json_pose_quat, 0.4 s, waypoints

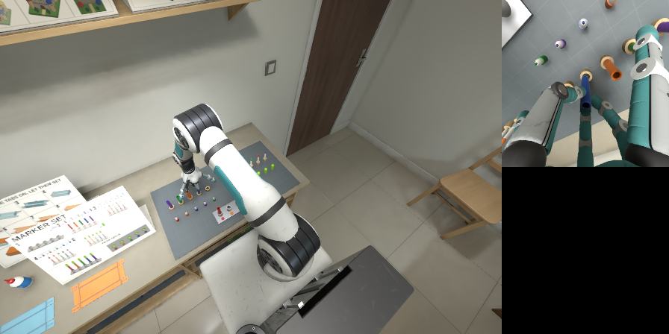R 625 102 107, 0 0 -100, 100 1 0, 10, tips 0 -12 146, 99 -32 140, 8 11 146, -8 11 146, -98 -32 140. Base. Camera 6 148 1000, 50 -33 -80, -55 -84 0
{"arm": {"position": [0.625, 0.102, 0.107], "rotation": [0.000, 0.705, 0.709, -0.001], "gripper": 0.010, "thumb": [0.000, -0.012, 0.146], "index": [0.099, -0.032, 0.140], "middle": [0.008, 0.011, 0.146], "ring": [-0.008, 0.011, 0.146], "little": [-0.098, -0.032, 0.140]}, "base": [0.000, 0.000, 0.000]}

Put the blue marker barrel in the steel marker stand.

{"arm": {"position": [0.578, 0.047, 0.147], "rotation": [-0.001, 0.705, 0.709, -0.001], "gripper": 0.000, "thumb": [0.000, 0.005, 0.134], "index": [0.096, -0.031, 0.142], "middle": [-0.002, -0.003, 0.136], "ring": [0.002, -0.003, 0.136], "little": [-0.090, -0.030, 0.145]}}
